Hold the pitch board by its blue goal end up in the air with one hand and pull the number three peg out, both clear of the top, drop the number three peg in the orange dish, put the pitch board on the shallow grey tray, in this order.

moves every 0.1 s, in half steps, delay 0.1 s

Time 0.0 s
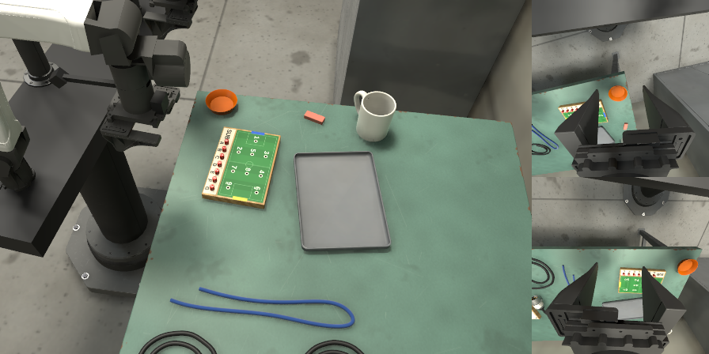C554 R436678402501600501523499597075 L442678480502600499524501597075

hold
R510504503499500498500 L498500494497498499500
R526512507499500496500 L497500486493496498500
R551524515497500493500 L497506475489492498500
R575534523495500487500 L496512465484490497500
R591540528494500483500 L497512458479486495500
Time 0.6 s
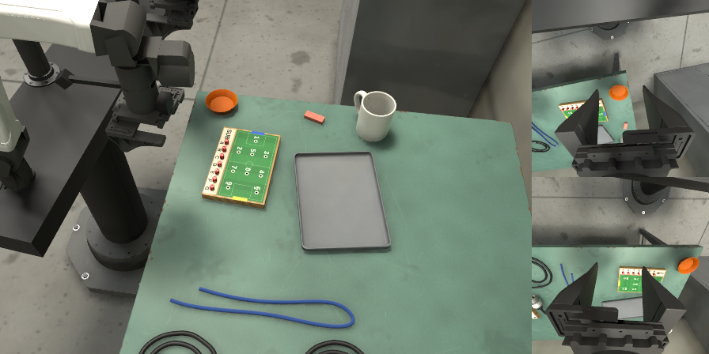C554 R440680403503600501523499597075 L442679477502600496521503598075

R600542529495498481500 L500512453476484494500
R605544529495498481500 L499512451474484495500
R605544529495500481500 L498514449474484495500
R606546531492500479500 L499514451474484495500
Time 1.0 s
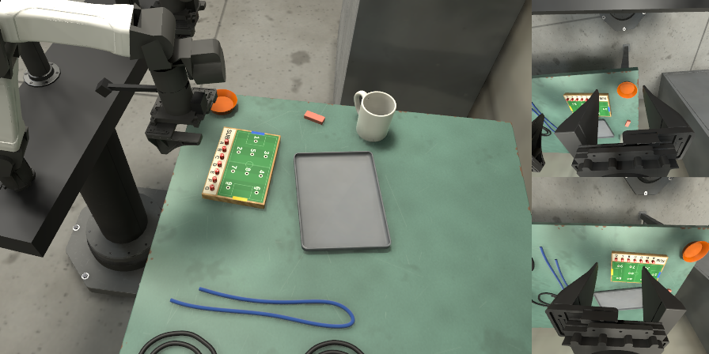C554 R459689409515599498522499598075 L443683468507598483511516598075

R606548531492498479500 L501512451476484494500
R602548532495498481500 L501512452476484494500
R601546531495500481500 L503514452478484491500
R602546532495500481500 L504514454478484491500
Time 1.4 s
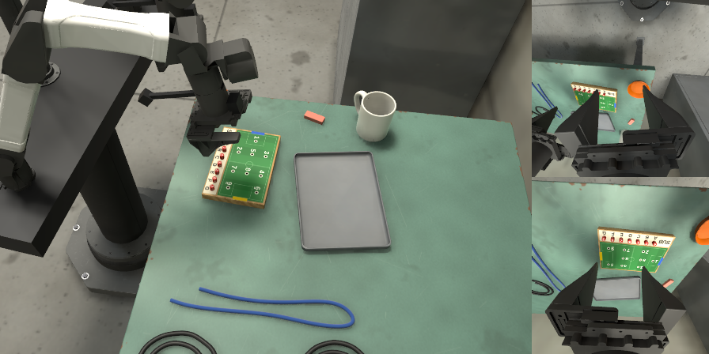C554 R478698415527596495521499598075 L443687459513595471501529596075

R602548532495500481500 L504512454476484492500
R599548531496500482500 L503514456478484493500
R594546529494500483500 L504518458481484494500
R579540524494500485500 L503516463483486496500
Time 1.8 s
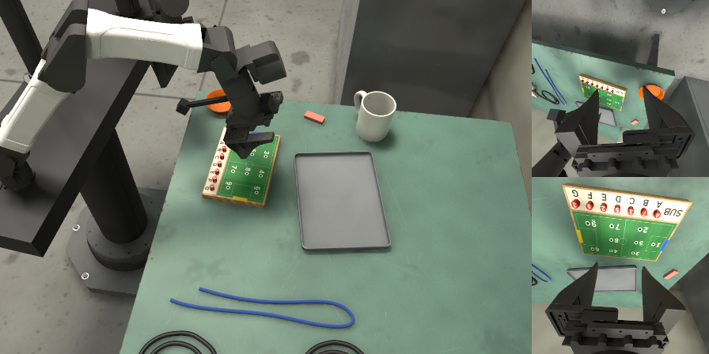C554 R494705420537592493520499598075 L444691452520590462493540591075

R558532519496500489500 L501518474489490498500
R539522513 L500516483495494498500
R522514507499500496500
L501512497500498500500
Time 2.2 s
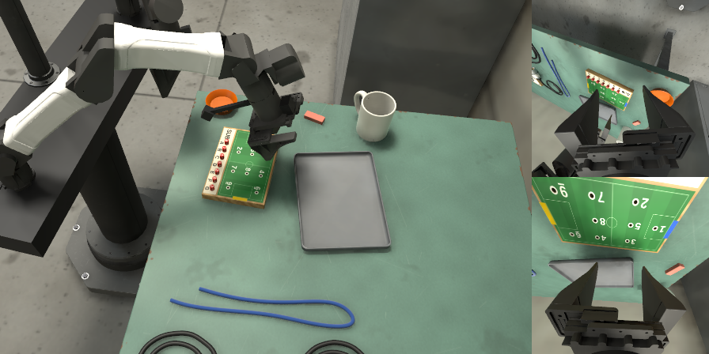C554 R506710424544589491520500598075 L444693446524586455488548587075

hold
hold
R507514502 L499508498500496500500
R514520497498502501500 L500502496495496498500
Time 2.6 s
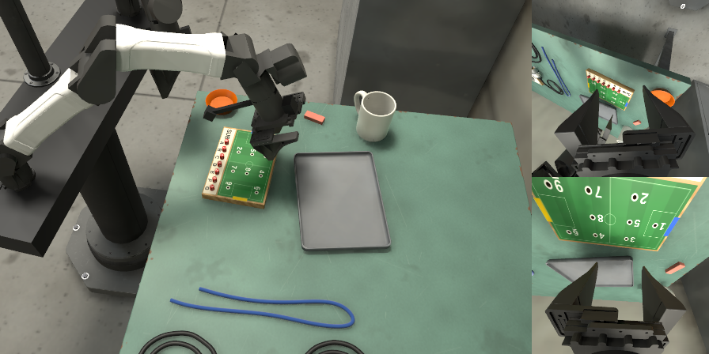C554 R506710424545589491520499598075 L444693446524586455488549587075

R526528497500502500500 L500504494490494497500
R535536497502504499500 L497508493488492496500
R533548496502504499500 L496506491485490495500
R521558494 L498502488483488494500
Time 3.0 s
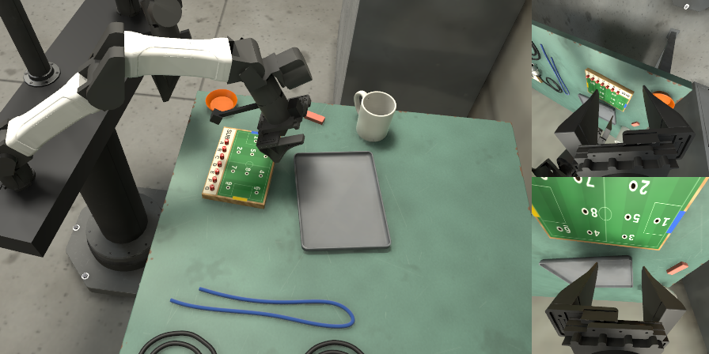C554 R512715424546588492521498598075 L444697445527584453485552584075

R509550496500502500500 L500502487481488494500
R501528502500502496500 L500506487481488494500
R478520508503498501500 L498508490483488494500
R450514510503492514500 L499508492483488494500
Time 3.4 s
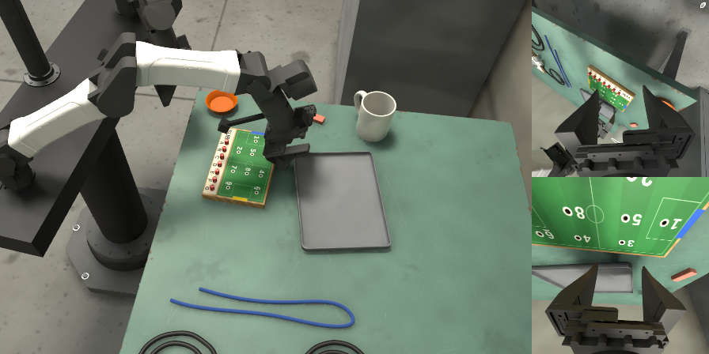C554 R513722425547588492521498598075 L444699443533578447481560577075

R440496516503486520500 L497514493485488495500
R425494522503478526500 L497522493486488497500
R411496525502474533500 L497524493486488497500
R404498523501472538500 L499526492486488497500
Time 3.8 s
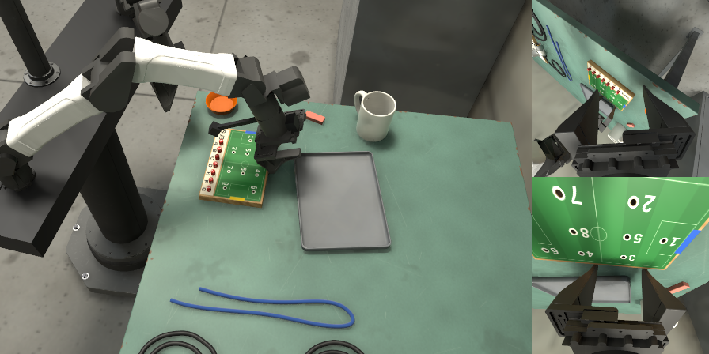C554 R505724426539592497513498599075 L443703442539573443477567570075

R400500523499470539500 L497530493488488496500
R396500520499466539500 L496532495490490497500
R395500516498464539500 L495530498493492498500
R393502512497464537500 L496526495495492498500
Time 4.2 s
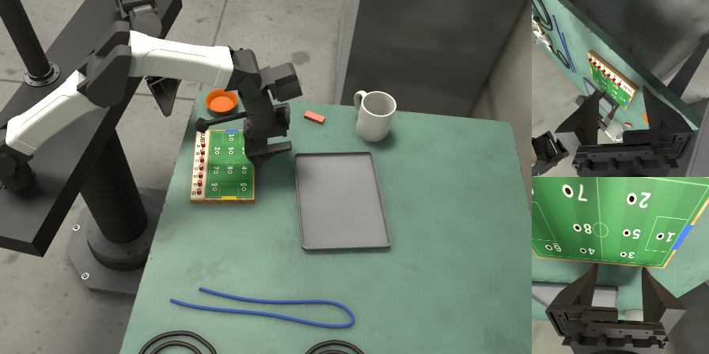C554 R494724430525597502495499600075 L443707440544566440474574563075

R397502509497464531500 L496522491496494500500
R393504504497462527500 L497518486496498500500
R396504501495460521500 L499516485
R394506497494462519500 L498516488
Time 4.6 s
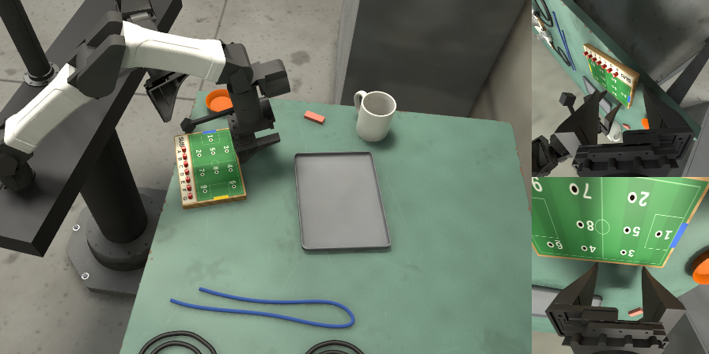C554 R483723432518598506473499596075 L443709438546564439474576559075

R405506493496466518500 L498514490500498500500
R422506491496474518500 L501506487
R436506490 L503500486
R449504489496490517500
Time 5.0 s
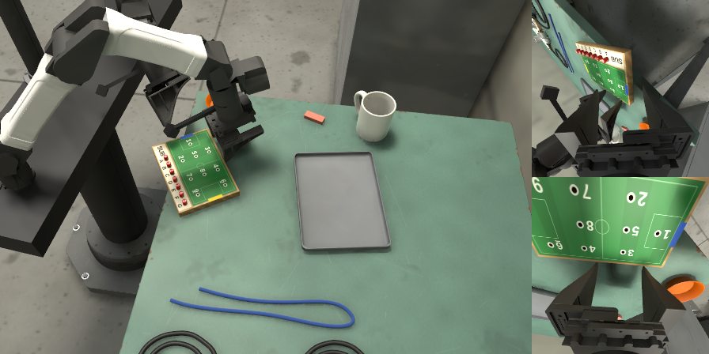C554 R475723433515599508458499591075 L442712438546565440473575561075

hold
hold
L502496489
R468506495 L503496484
R474508495495498515500 L503496480494498500500
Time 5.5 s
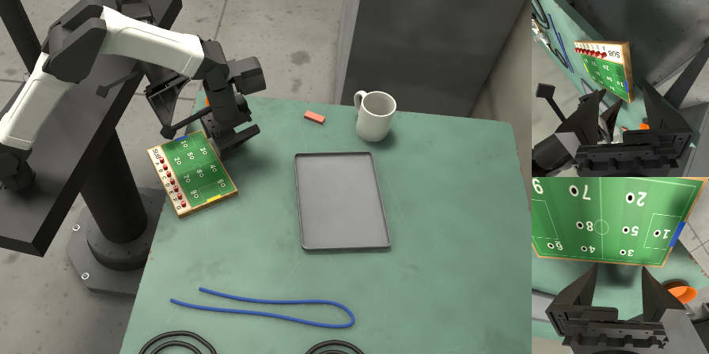C554 R473724432514599508455499589075 L442712438546565440473575561075

R493496486496498512500 L503498473492498501500
R512486474499498509495 L501502470492500501500
R516480451 L500504466492500501500
R512480425498500507487 L500508466490500502500
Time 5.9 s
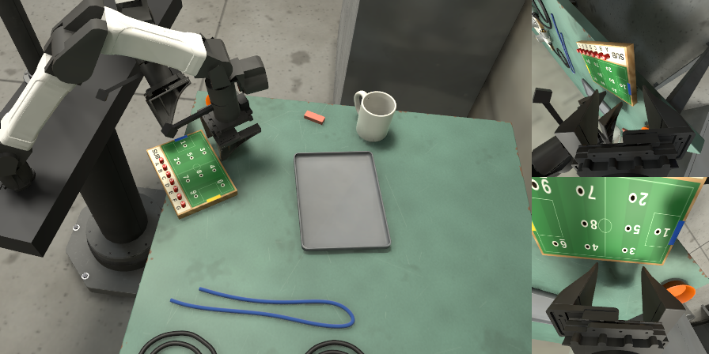C554 R474722430512599507455499589070 L442713435546564438473576559075

R502482403497502510500 L497516469
R494482391496502508488 L497524475494502502500
R487488385496500508500 L500528478
R485492386496500508487 L506530481
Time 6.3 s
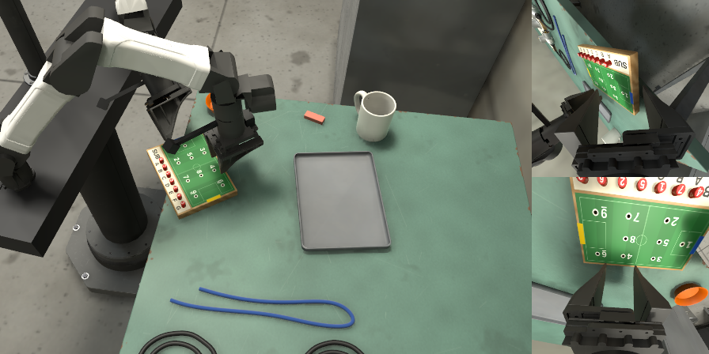C554 R475718413508600505455499590045 L443716431545562436473578556075

R485498390495500508500 L509528478497502499500
R486508400495500508500 L515520477
R486522422496500508500 L518508474
R487536449 L516494475495500498500
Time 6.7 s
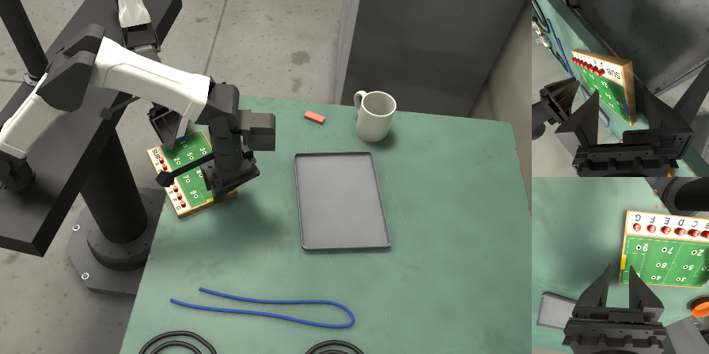C554 R473719390503600502455500589032 L444722428545562436473578556075

R488538479498502505500 L512466476489498493500
R486534503497502503497 L512444481483496489492
R487522511499502503500 L511432485478490487500
R488510513 L509418484471484481483
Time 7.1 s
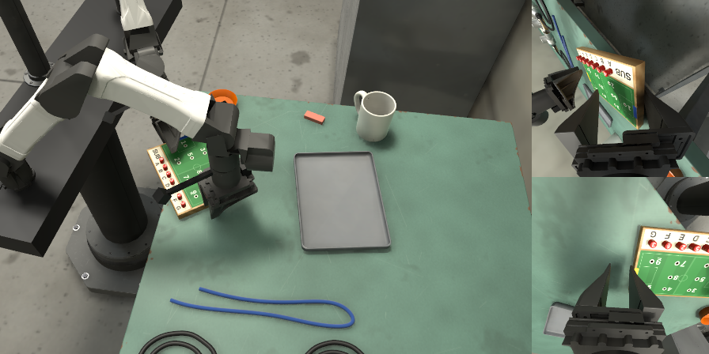C554 R472723387503600501456500590029 L446719425548559435474580553075

R494500513500500500500 L508422482468478478500
R496498512 L510432481469472473476
R493498515 L514426475464468473500
R491500516503500501500 L517422472460468472490
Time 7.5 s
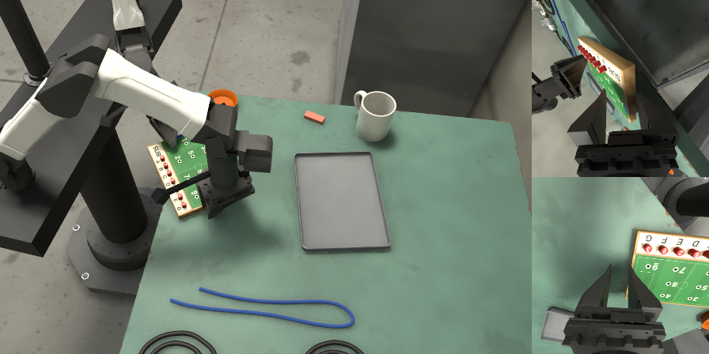C554 R471724388502600501457500590029 L446717428561551439477585548049

R490500519 L517424472459466477500
L516426468458468479489
L515428467459470481500
L512430463460474483479
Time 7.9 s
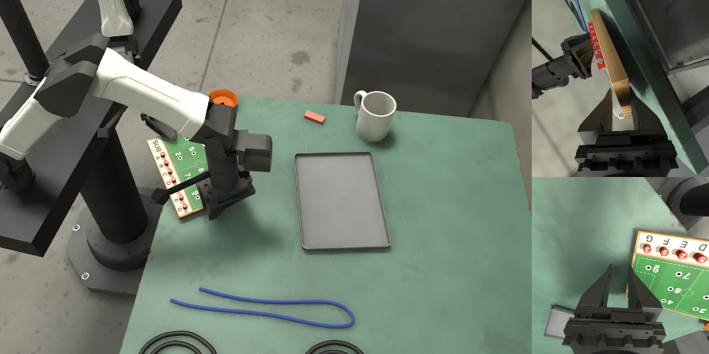C554 R472724387504600499457502590029 L449712428582532452484593534029

L506436464461482487500
L499466468476494492491
L498472471479498495491
L500470470482502498491
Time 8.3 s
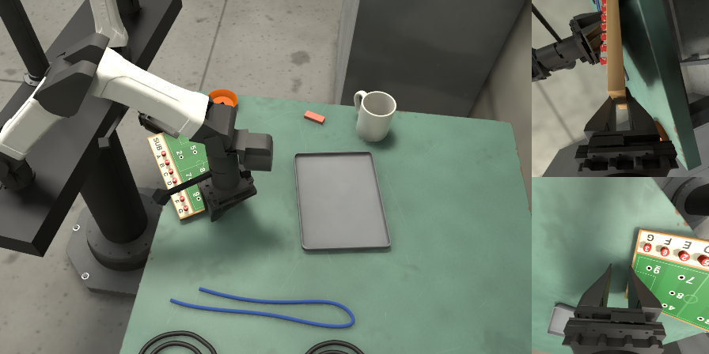C554 R473724386505600497457505590029 L450709427589521460487597522018

hold
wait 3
R479504525512498510500 L503454473480506499500
R480504516513498512500 L507440474478508498500
R485498506511498513500 L512422474471510496500
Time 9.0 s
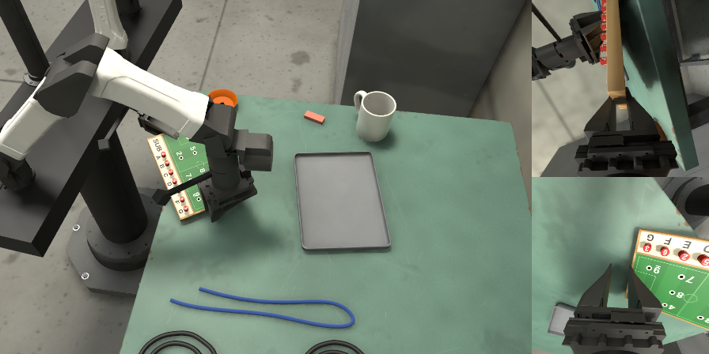C554 R472724385504600497456505590029 L451708426589520459488597522018

R492488501510498509500 L515402477464512496500
R499470503512496504500 L521386482456516495500
R501452508512494498500 L525374486451518495500
R498434511509492495500 L534378489449524494500
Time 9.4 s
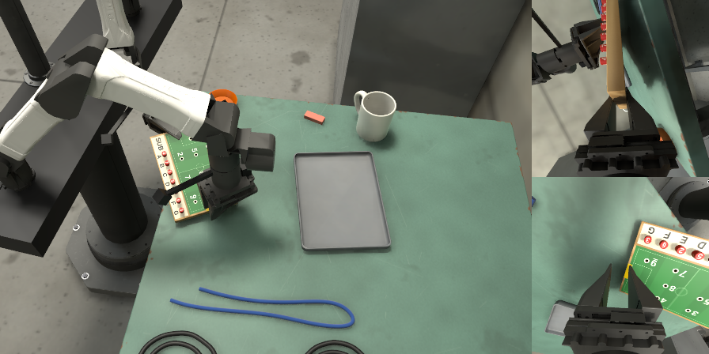C554 R472719385502600501454500589029 L453706426584519449490597521018

R492418518508490493500 L541388495452530490500
R494408517507490491500 L545394500453534488500
R494404519505490490500 L546396502455536487500
R493408522505488490500 L546398502456538485500
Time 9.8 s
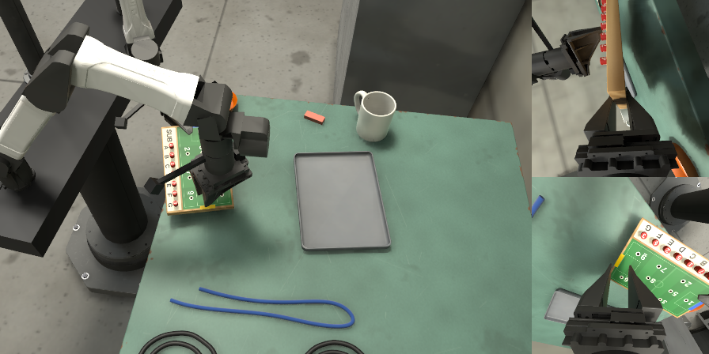C554 R470708387503600504449498586029 L460704428572516432494598516018

R488414526505486492500 L546406504460538483500
R484426532506486493500 L543420507464538484500
R478440538504488494500 L543426507467538485500
R475458548505488492500 L545428507468538484500
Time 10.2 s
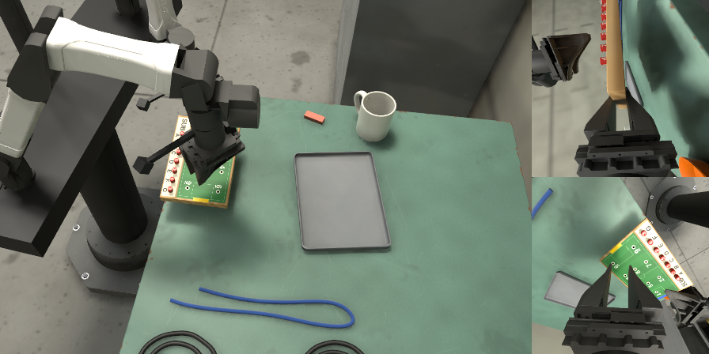C554 R467694392506600507442498582029 L468704432549510413498599511018

R470476556507488489500 L548428508468538484500
R464492563505488492500 L548434510471538485500
R463500567506488493500 L547444510475538490500
R464504569506488493500 L545454513478538493500
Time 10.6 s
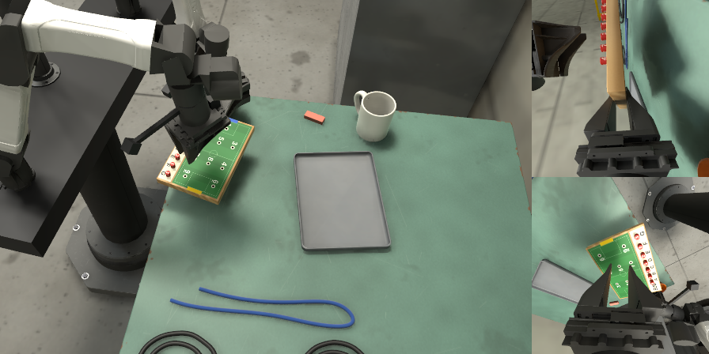C554 R462692402510599510437499577029 L475703434529505404500600506018

R463504567507488491500 L544462515481538494500
R465502566507488491500 L542466516483536494500
R467502561505488492500 L540470515483534496500
R476502550504492494500 L535470513486526497500
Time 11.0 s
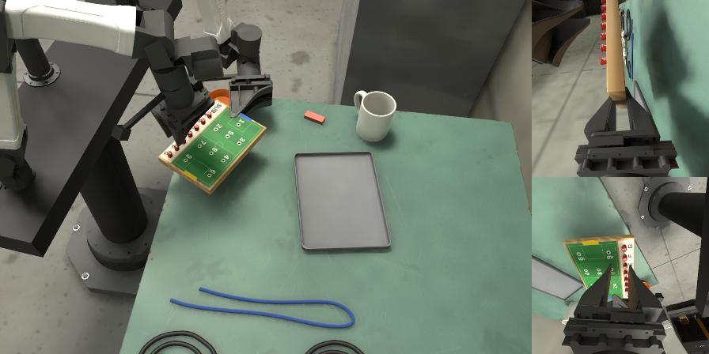C554 R454694415512598514429499571029 L483704438502500400500600500018

R481500535504494494500 L527472509490518497500
R491498521
R496496512 L511474500493506498500
L506474500
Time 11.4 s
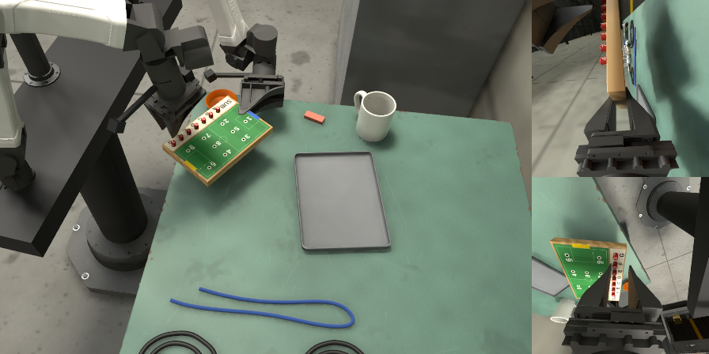C554 R451695419513598515428499569029 L485703439495498400500600498018

L506474500493502498500
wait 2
R502504499500500500500
R505512492495498504500
R507522491496498506500
R507528489496498506500
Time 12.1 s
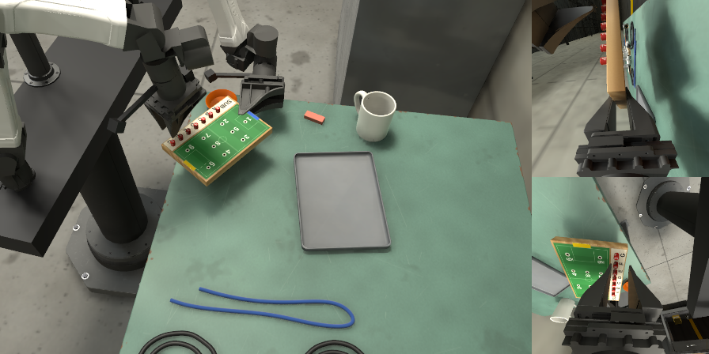C554 R452696418512598514427499569029 L485703439494498400500600498018

R505528490495500504500
R504528492
R500528494
R499526492
